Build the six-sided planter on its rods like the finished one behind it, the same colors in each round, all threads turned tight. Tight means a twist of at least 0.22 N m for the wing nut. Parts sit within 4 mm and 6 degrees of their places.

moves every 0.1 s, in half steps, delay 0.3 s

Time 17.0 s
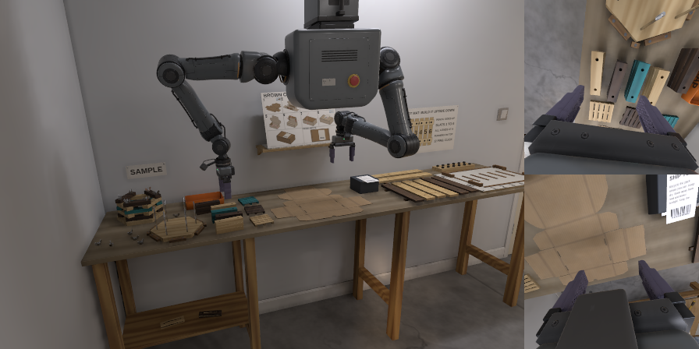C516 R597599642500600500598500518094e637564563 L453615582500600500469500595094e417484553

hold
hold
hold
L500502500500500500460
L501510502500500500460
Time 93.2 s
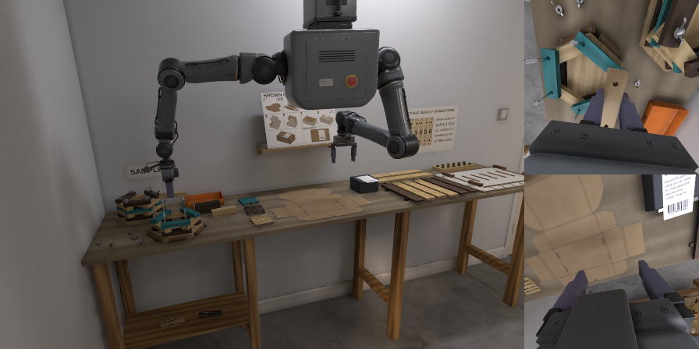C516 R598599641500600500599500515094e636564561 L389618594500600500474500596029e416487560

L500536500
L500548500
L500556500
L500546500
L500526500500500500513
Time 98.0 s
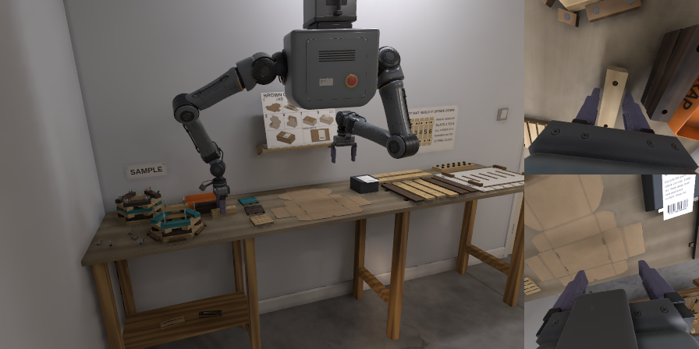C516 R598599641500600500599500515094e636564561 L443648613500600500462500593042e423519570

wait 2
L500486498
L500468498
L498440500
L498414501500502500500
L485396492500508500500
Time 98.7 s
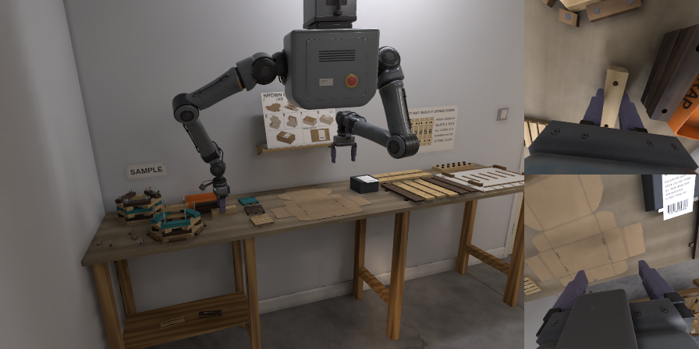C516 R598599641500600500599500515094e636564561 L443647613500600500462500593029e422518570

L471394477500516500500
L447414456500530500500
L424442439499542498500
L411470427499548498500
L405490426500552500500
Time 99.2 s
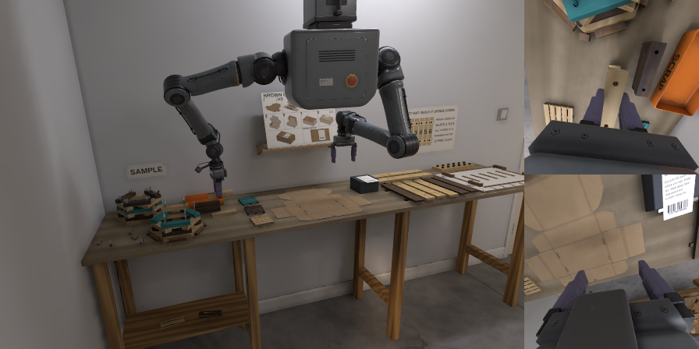C516 R598599641500600500599500515094e636564561 L440623611499600500468500595029e417499564

L405500424500554500500
L403500425500554500500
L401500425502552500500
L403500425502552500500
L409500427500552500500
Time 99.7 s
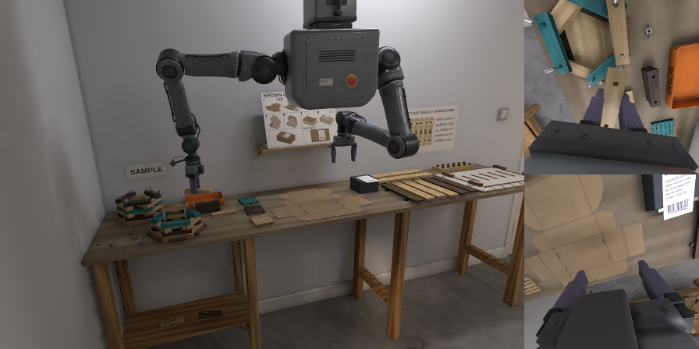C516 R598599641500600500599500515094e636564561 L416615592500600500514500599029e416478558

L415500432500548502500
L429504444500538502500
L448508459500528500500
L471516477500518500500
L488518491
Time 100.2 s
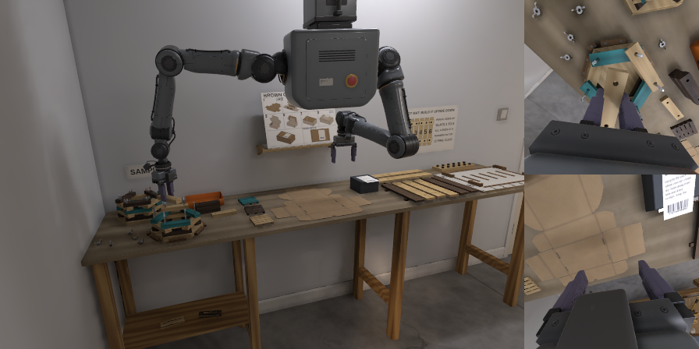C516 R598599641500600500599500515094e636564561 L389615571500600500559500581029e417475558

L498512500
hold
hold
hold
hold
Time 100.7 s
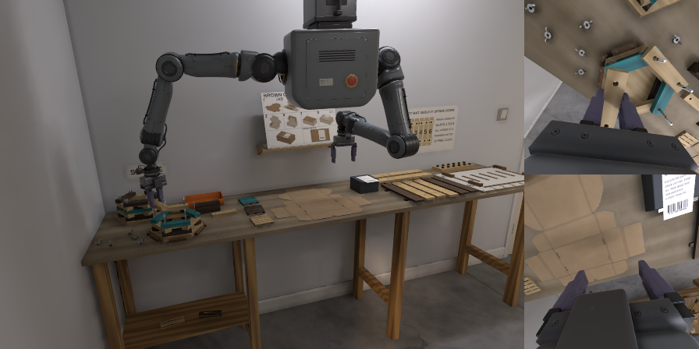C516 R598599641500600500599500515094e636564561 L382618565500600500570500571029e416480558

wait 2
L500510500
L502520500
L502530500
L500538500
L500550500
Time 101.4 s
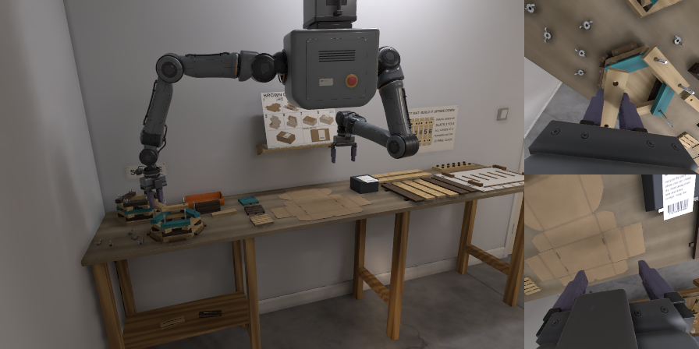C516 R598599641500600500599500515094e636564561 L382620566500600500570500571029e416481558

L500556498
L500542498
L500522500500500502513
L498510500
L500504500
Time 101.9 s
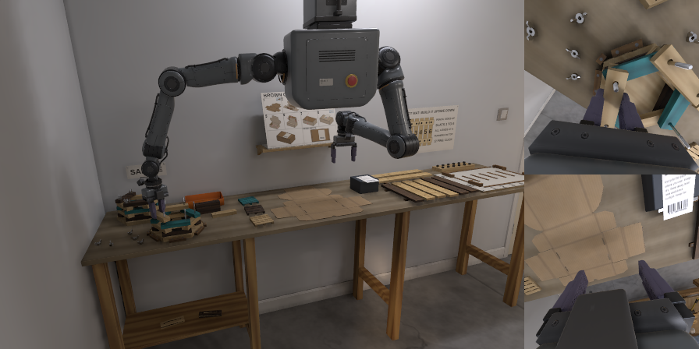C516 R598599641500600500599500515094e636564561 L382632566501600500570499571029e416493558

hold
hold
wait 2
L500486500
L500466500
L501436502
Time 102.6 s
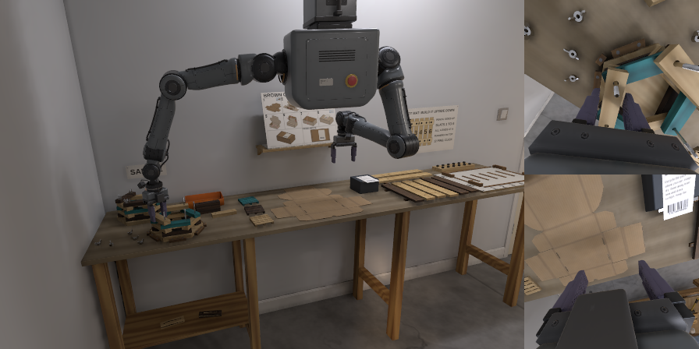C516 R598599641500600500599500515094e636564561 L382634566500600500570500571042e417496558

L512416511500494498500
L545432535500474498500
L580466562500456500500e504454491
L601490578500448500500
L602496580500444500500
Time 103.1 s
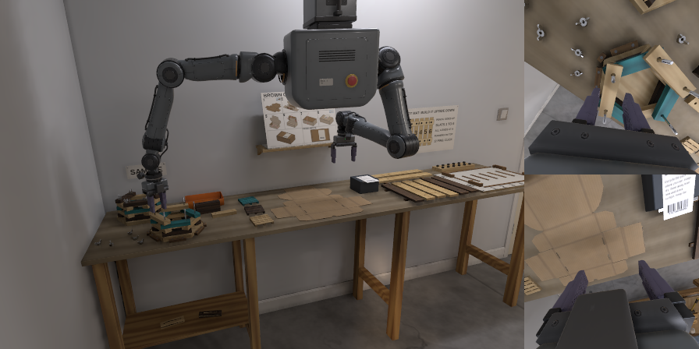C516 R598599641500600500599500515094e636564561 L383621567500600500569500572042e416483558

L600500580500444498500
L602502580500444498500
L600500580500444500500
L600502580500446500500
L599516577500446498500
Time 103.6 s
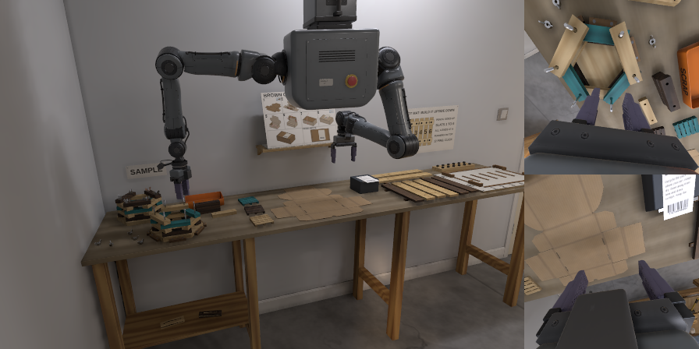C516 R598599641500600500599500515094e636564561 L409617586500600500527500596042e416477557

L592534571500448498500
L573564557498460500500
L549588536498472500500
L526588519500486500500
L509572506502496500500
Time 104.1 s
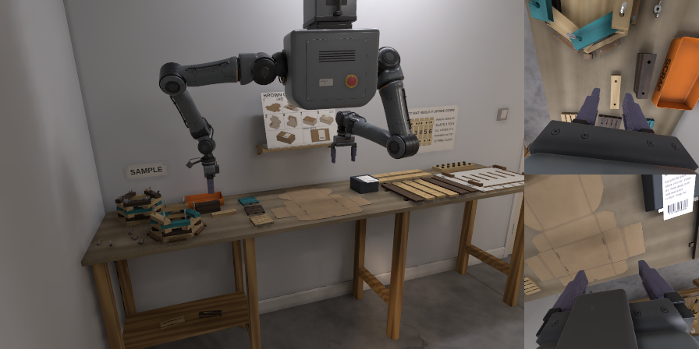C516 R598599641500600500599500515094e636564562 L436620608500600501476499597042e416494562

L500550500
L500530498500500500500
L500514500
hold
hold
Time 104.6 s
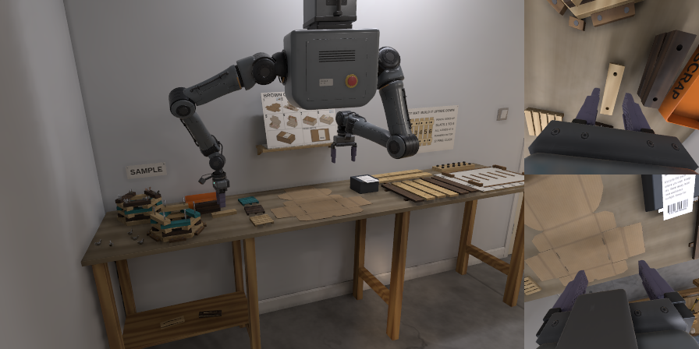C516 R598599641500600500599500515094e636564562 L443641613500600500463500593042e420514569

hold
hold
L498514501500502500500
L498530501500504500500
L500540500500504500500
L500540500
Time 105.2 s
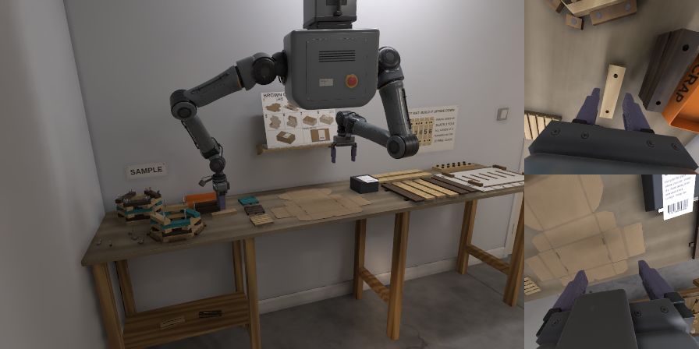C516 R598599641500600500599500515094e636564561 L443642613500600500463500593042e421515569

L500528500
L500514500500500500478
L500506500
hold
hold
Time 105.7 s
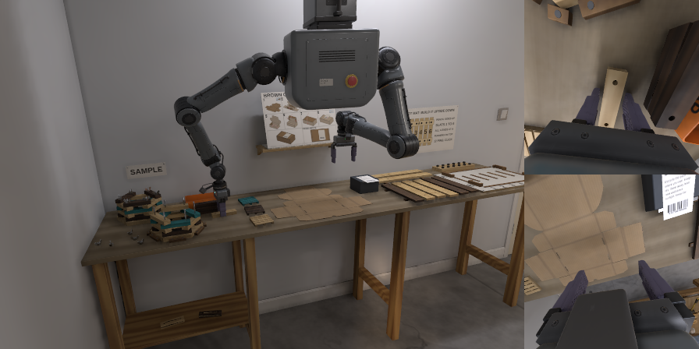C516 R598599641500600500599500515094e636564561 L443652613500600500465500594042e424522571

hold
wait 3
L500484500
L500464500
L496432499
L499404498
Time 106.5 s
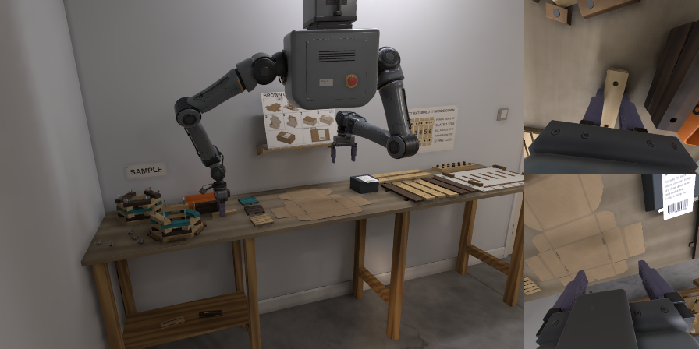C516 R598599641500600500599500515094e636564561 L443652613500600500465500594029e424523571

L492386492500494500500
L485382478500484500500
L465402448500466500500
L447430419499450498500
L436462400499438498500
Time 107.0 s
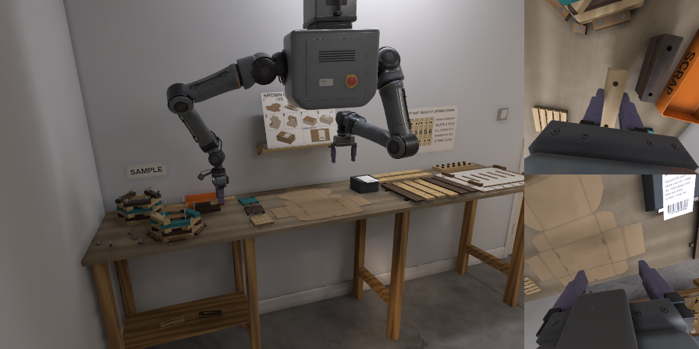C516 R598599641500600500599500515094e636564561 L442631612500600500463500593029e418507566

L429486394500434500500e506422475
L431498395500434500500e508442477
L433500402500438500500
L444504417500448500500
L458508434500460500500
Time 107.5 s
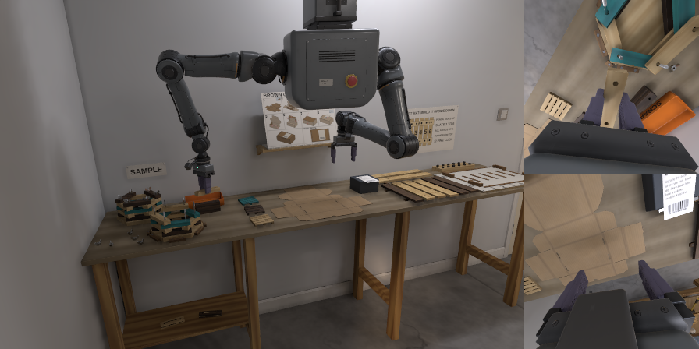C516 R598599641500600500599500515094e636564561 L430615593500600500429500570029e416478558

L476514461500476500500
L489518485500490502500
L499514498
L500504500500500500500
hold
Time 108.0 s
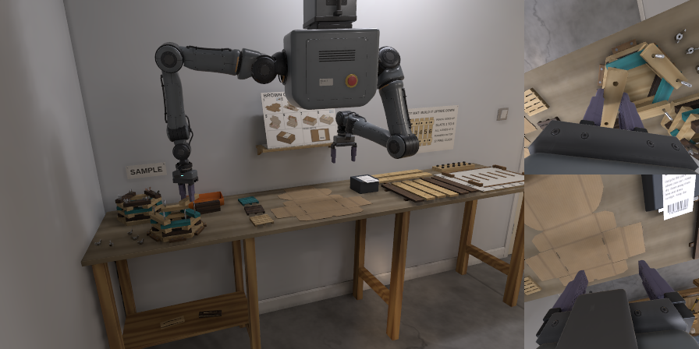C516 R598599641500600500599500515094e636564561 L414617570500600500404500527029e417473555

hold
hold
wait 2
L500502500504500499500
L500502500509500498500
L500510498509500498500
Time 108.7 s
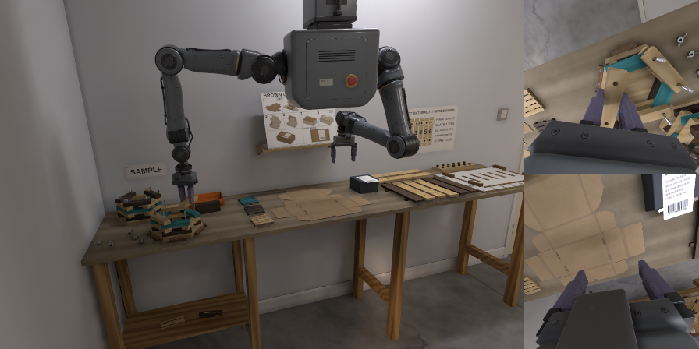C516 R598599641500600500599500515094e636564561 L414618570500600500403500525029e417474555

L500522498
L500540500
L500554500
L500554500
L500542500
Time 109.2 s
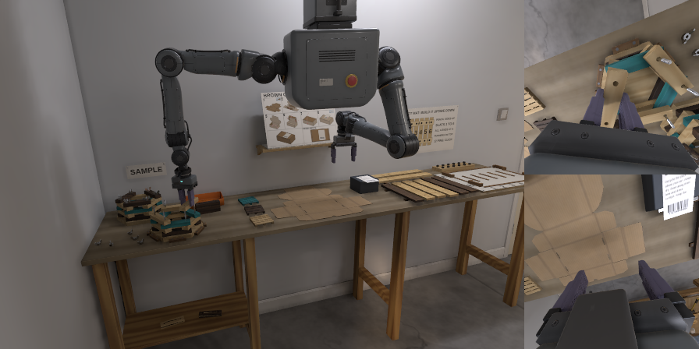C516 R598599641500600500599500515094e636564561 L414622569501600505403500525029e417476556

L500524500
L500510500500500500513
hold
L498500500
hold
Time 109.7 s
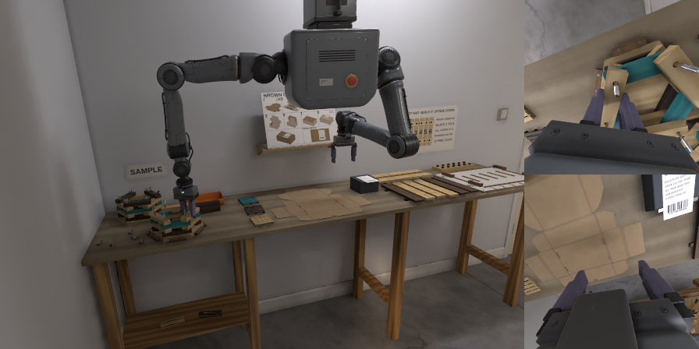C516 R598599641500600500599500515094e636564561 L414633570501600505403500525029e416488557

hold
hold
hold
hold
hold
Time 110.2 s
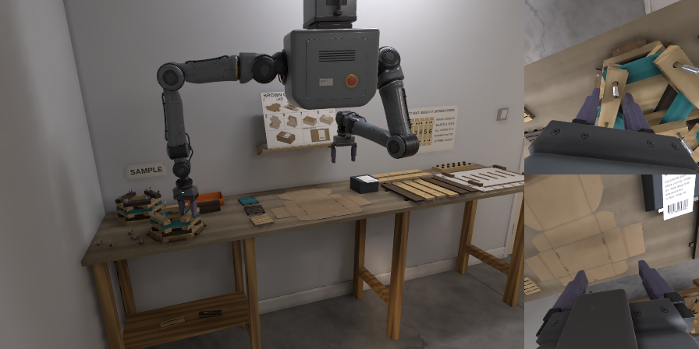C516 R598599641500600500599500515094e636564561 L414633569501600505403500525042e416488557

L500486500
L500466500
L499438506500502500500
L504420519500510500500
L508438560498530500500
L515468602498550501500
L518490624498558501500
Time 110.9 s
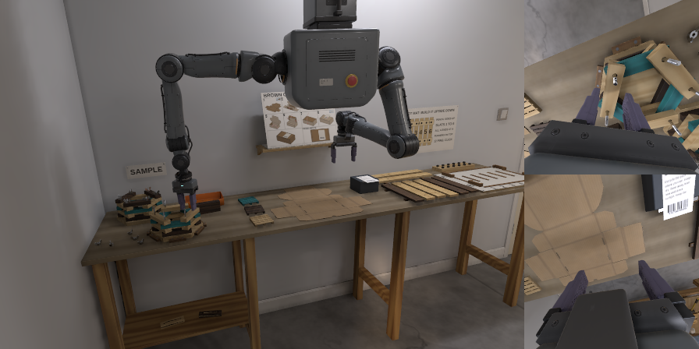C516 R598599641500600500599500515094e636564561 L414623570501600505404500527042e416481556

L517498625496560501500
L517502627498560501500
L517506625498560501500
L515526610497554503500
L513548594499546504500
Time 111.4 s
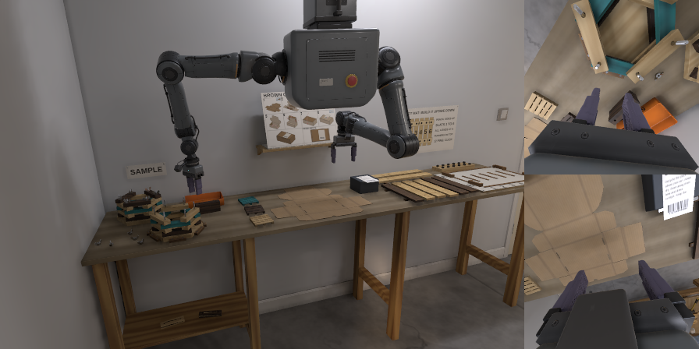C516 R598599641500600500599500515094e636564561 L418617600502600502428500570042e416481558

L508562562500530502500
L505562532500516500500
L502548511
L499530504
L498514500
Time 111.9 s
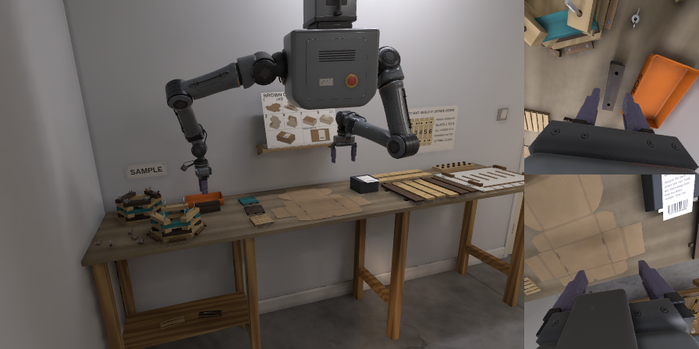C516 R598599641500600500599500515094e636564561 L421628624500600500462500593042e418505569

hold
hold
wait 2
L500516500500502500500
L500532498
L502540499e509522514
